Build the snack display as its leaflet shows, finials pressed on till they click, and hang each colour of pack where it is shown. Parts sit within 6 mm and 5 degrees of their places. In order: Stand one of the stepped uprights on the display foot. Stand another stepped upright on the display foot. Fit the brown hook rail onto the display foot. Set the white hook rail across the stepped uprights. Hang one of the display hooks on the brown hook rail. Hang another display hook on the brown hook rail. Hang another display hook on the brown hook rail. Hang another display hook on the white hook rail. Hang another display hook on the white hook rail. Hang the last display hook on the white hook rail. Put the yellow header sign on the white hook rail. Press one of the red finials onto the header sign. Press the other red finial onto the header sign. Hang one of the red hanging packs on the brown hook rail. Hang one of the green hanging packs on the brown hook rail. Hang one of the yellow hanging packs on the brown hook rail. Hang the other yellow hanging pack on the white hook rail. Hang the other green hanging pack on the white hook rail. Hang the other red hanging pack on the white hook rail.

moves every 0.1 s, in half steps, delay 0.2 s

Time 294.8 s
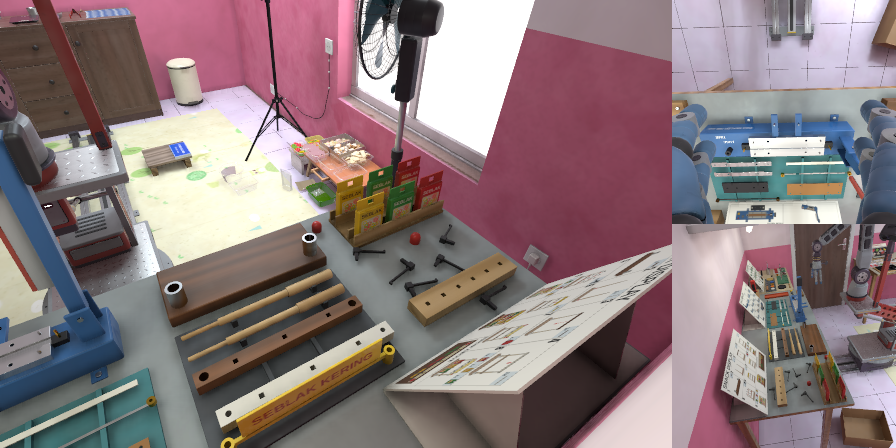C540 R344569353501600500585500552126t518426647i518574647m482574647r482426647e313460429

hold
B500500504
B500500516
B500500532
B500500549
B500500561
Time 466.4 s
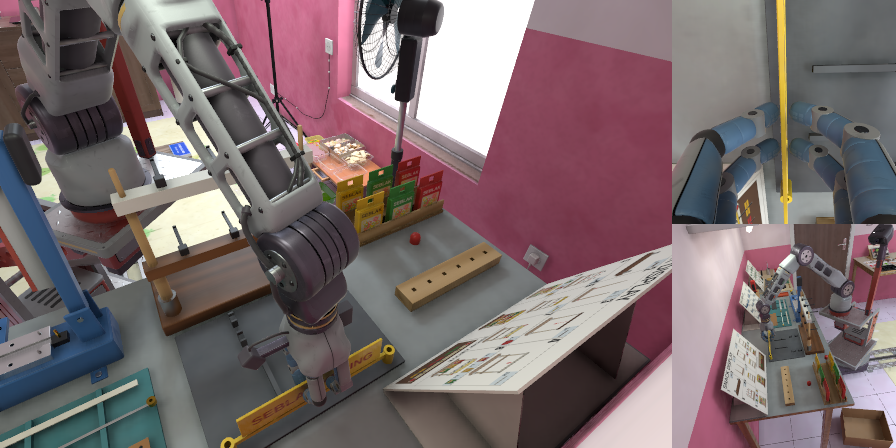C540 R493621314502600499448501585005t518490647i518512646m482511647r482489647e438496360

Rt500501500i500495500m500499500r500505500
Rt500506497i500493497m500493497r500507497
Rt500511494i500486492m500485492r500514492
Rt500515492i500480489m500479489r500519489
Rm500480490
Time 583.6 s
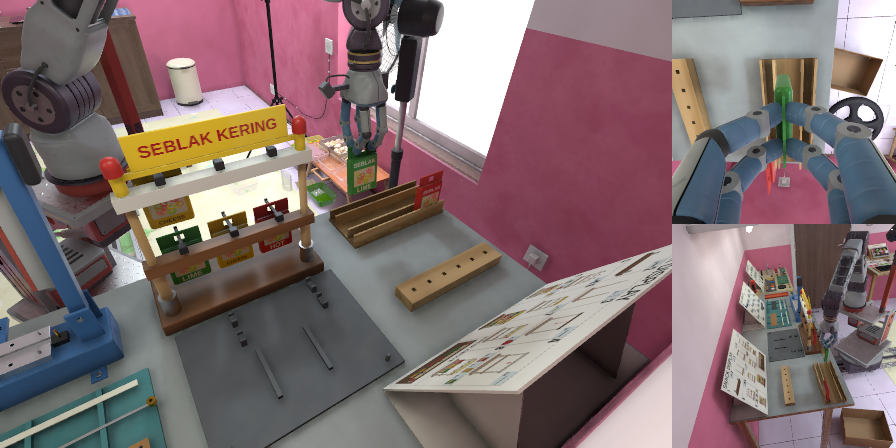C540 R507582419505600494449508586000t518494646i518507646m482507647r482493646e418481430

R381450476492500496500
R383454472492500496500
R387458464492500496500
R396464453493502497500
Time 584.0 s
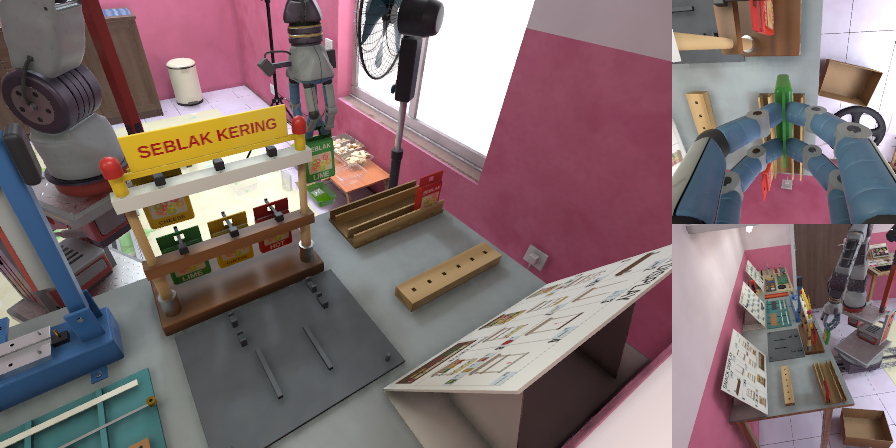C540 R483572415509599488450515585000t518494646i518507646m482507647r482493646e393467431

R417472443494502499500
R440482439
R467492442497500500500
R487496453
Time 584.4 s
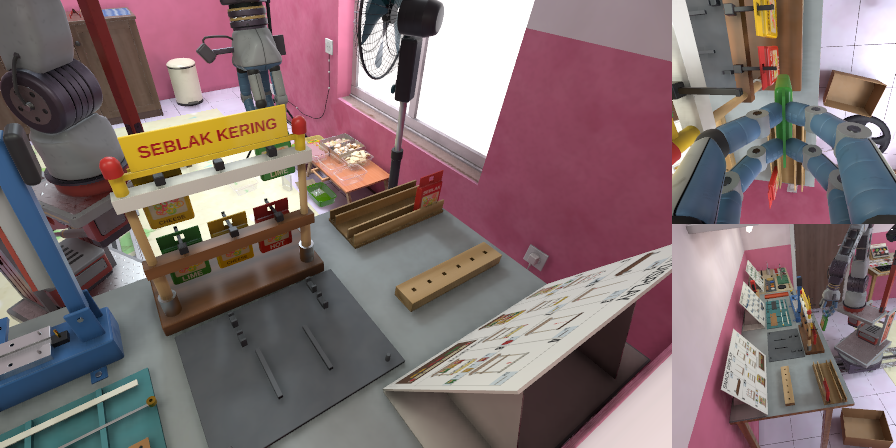C540 R465566404511598484451519585000t518494646i518507646m482507647r482493646e376462431

R498498470
R501498484498500501500
R502500496
hold
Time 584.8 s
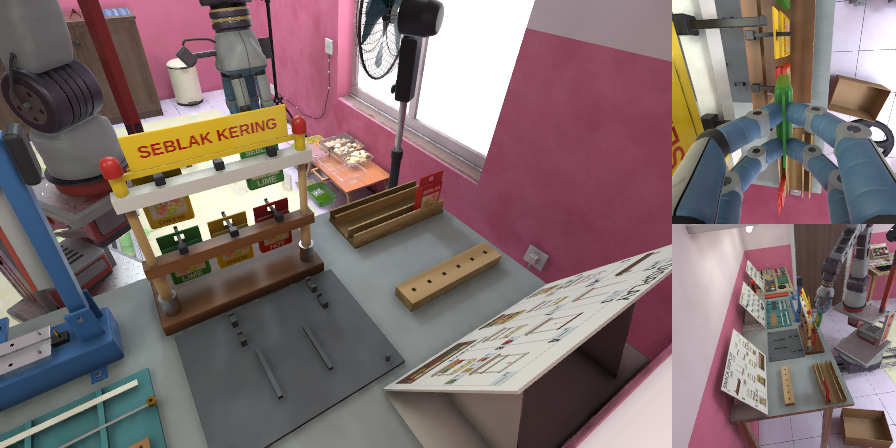C540 R464565397511598484451520585000t518494646i518507646m482507647r482493646e375462430

hold
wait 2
R502502496
R504502492498498501500
R506500488
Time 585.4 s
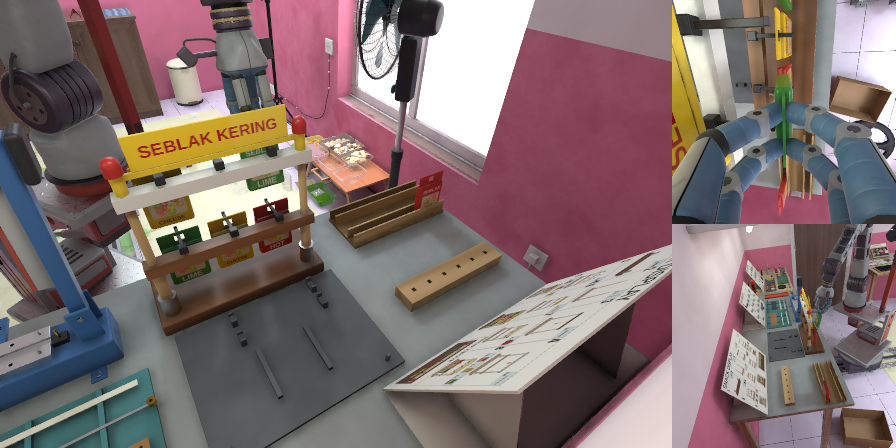C540 R464565397511598483451520585000t518494646i518507646m482507647r482493646e375462429

R508496487497498500500
R509498484495500496500
R509500484493500497500
R508506487493500497500
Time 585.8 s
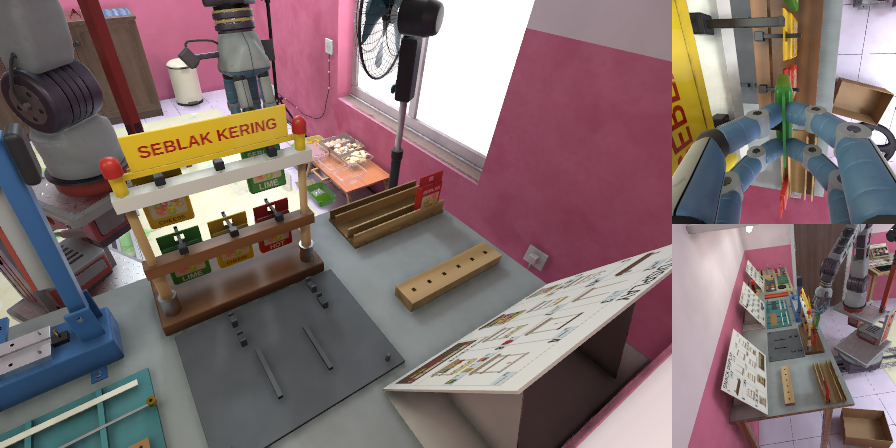C540 R466565394512598481450522584000t518494646i518507646m482507647r482493646e377462429

R508508490495500496500
R503506493495500496500
R500502497
hold
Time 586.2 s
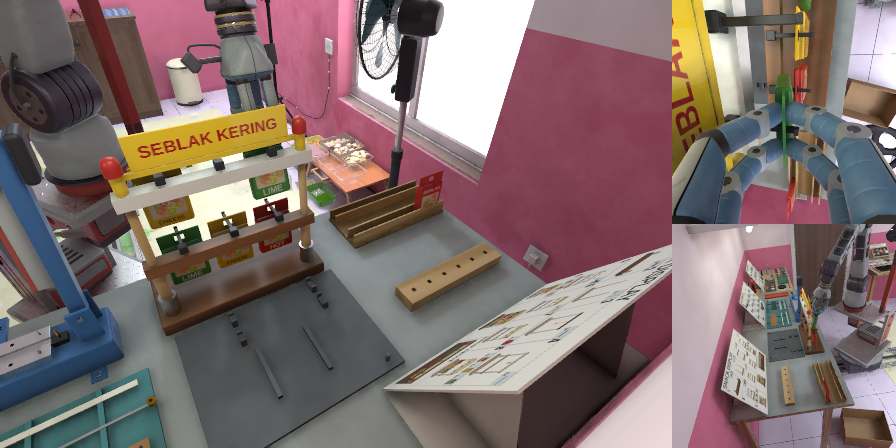C540 R467566392514596477451526583000t518494646i518507646m482507647r482493646e377463429

hold
R500500497t500506497i500491496m500490495r500510495
R502500496496500498500t500502499i500497499m500496499r500504499
R504500495495500496500t500499500i500501500m500501500r500499500
R504500495492500496500
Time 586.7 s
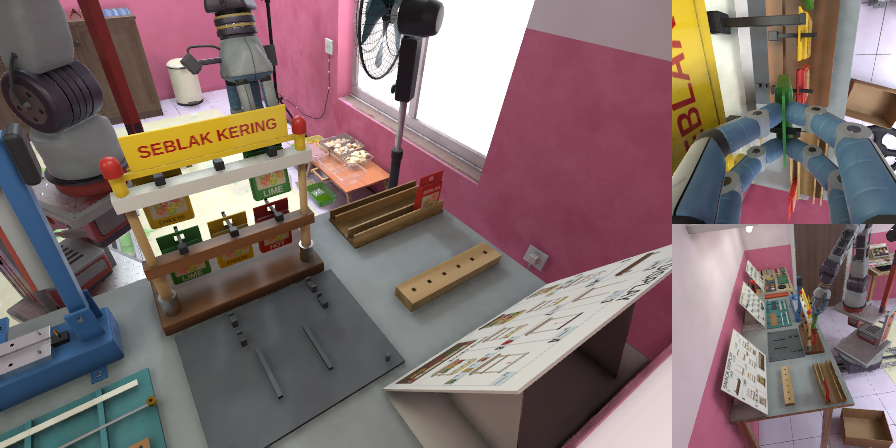C540 R467567391514596476451528582000t518493646i518507646m482507647r482493647e377463429

R503502491492502496500t500499500i500501500
R506502491491502494500i500501500m500501500r500499500
R506500491491500494500t500497500i500503500m500503500r500497500
R505500494492500496500t500493500i500507500m500508500r500492500
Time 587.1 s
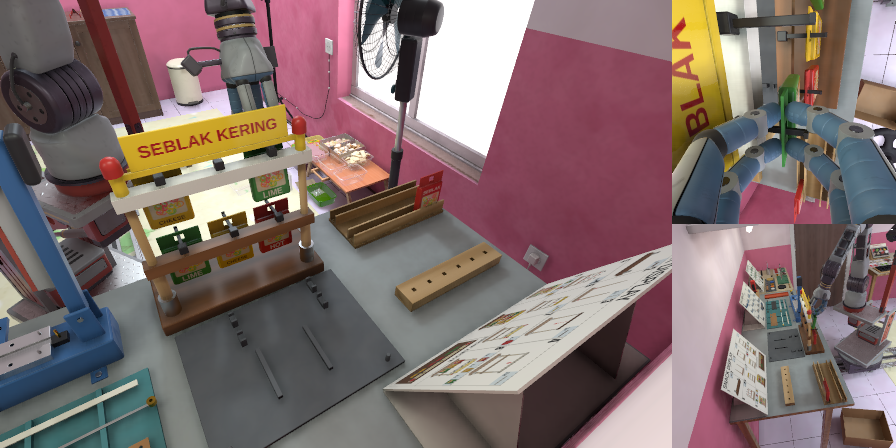C540 R468567390517594471453534581002t518491646i518509647m482509647r482491647e377462429

R502498496495500496500
Ri500504500r500495500
Rm500502500
R498496501
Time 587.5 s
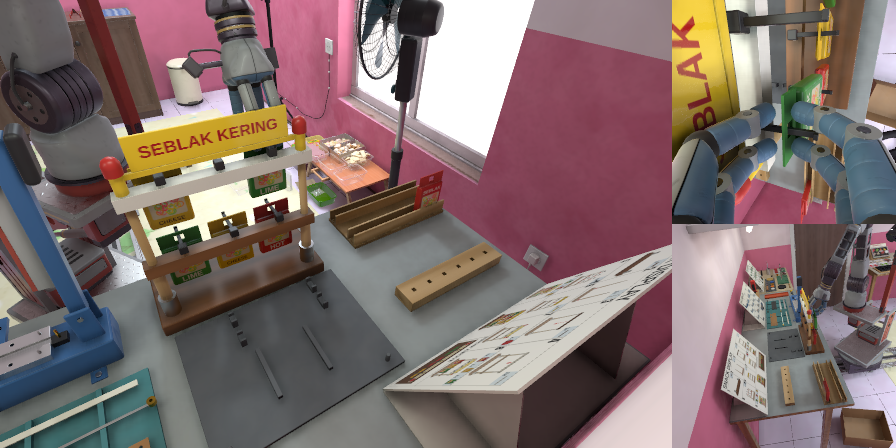C540 R469566389520592467453538580014t518485646i518515647m482516647r482484647e376462429

R497484507
R500472514
R508464526501500502500
R522462538504500502500
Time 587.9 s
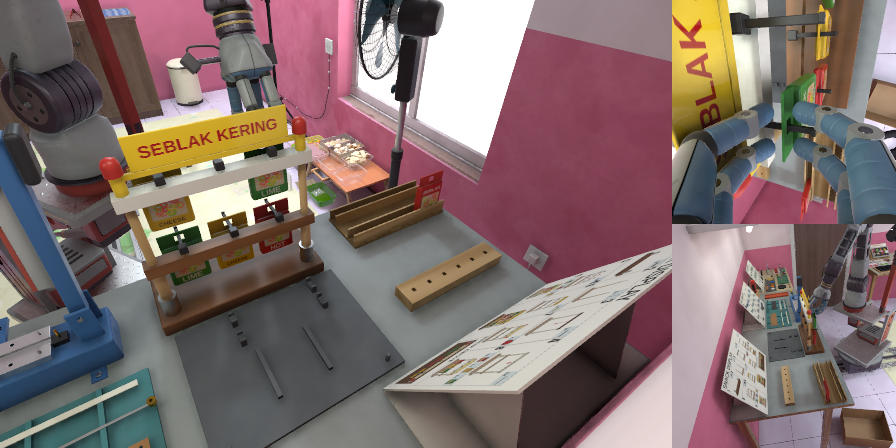C540 R468564390520592467453538580015t518484646i518516647m482516647r482484647e375462430

R544472552507500503500
R565490562509500503500
R586516564513498505500
R599536562516498506500
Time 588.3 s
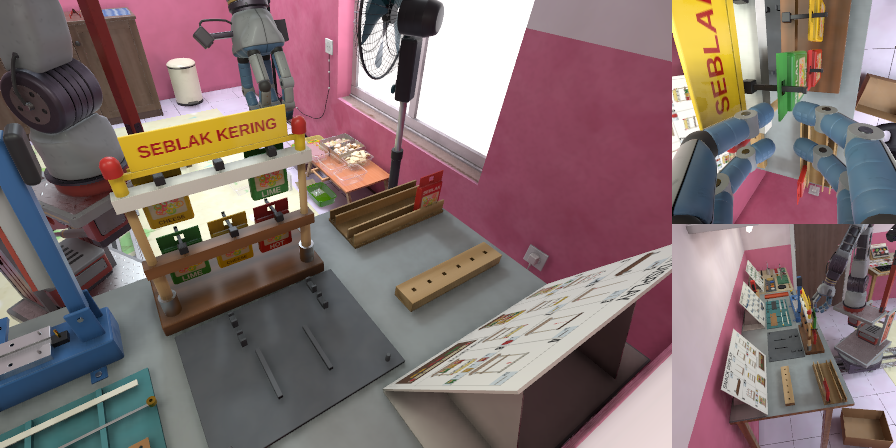C540 R476558400518594471453534581015t518484646i518516647m482516647r482484647e379463431

R606552558518498505500
R606558558518498505500
R607564555517498503500
R609570551517498503500
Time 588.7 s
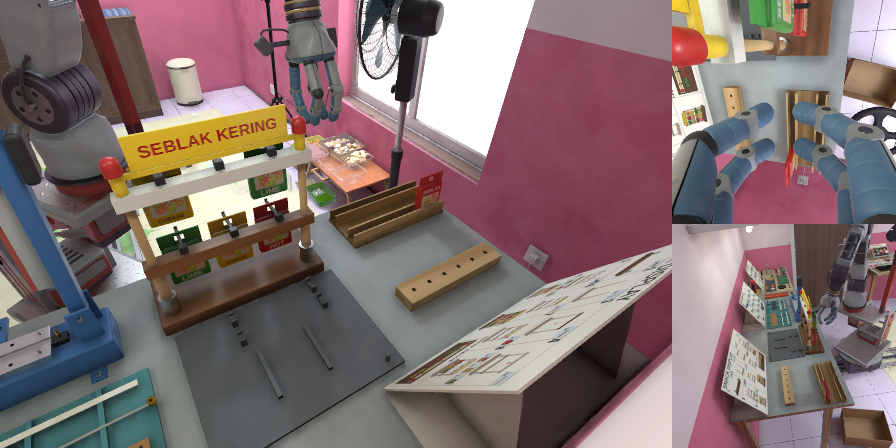C540 R496567412514597482450523584015t518484646i518516647m482516647r482484647e400470431

R605572546514500502500
R607574545514500502500
R607572542511498502500
R610572538510498500500
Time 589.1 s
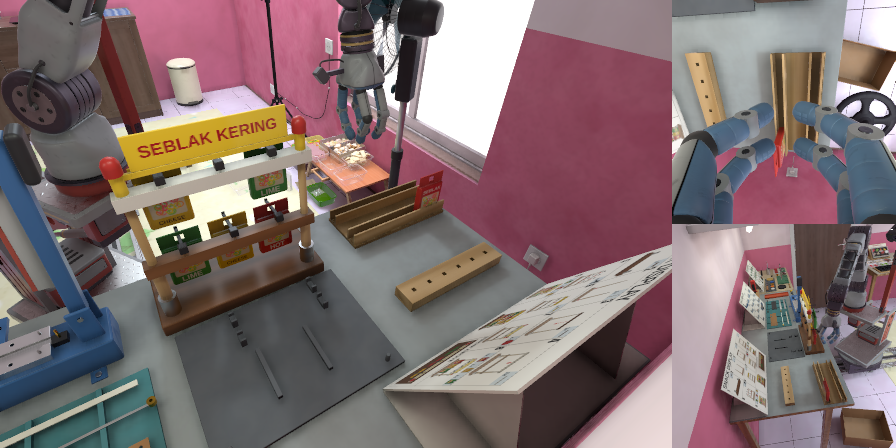C540 R518581423511599492449513585015t518484646i518516647m482516647r482484647e423484432

R608570537507500500500
R608566532506500501500
R599558523506500501500
R589548516510500500500
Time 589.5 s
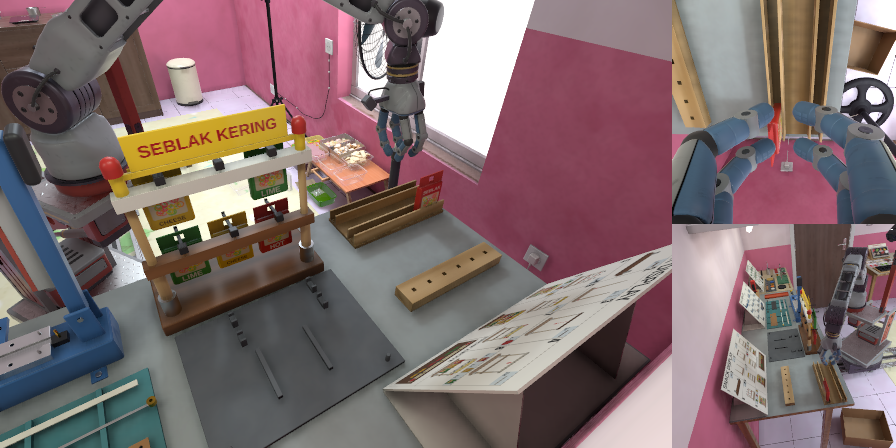C540 R539595430509600497449507585015t518484646i518516647m482516647r482484647e443506433

R570534510511500502500
R552524505511498502500
R528510502
hold
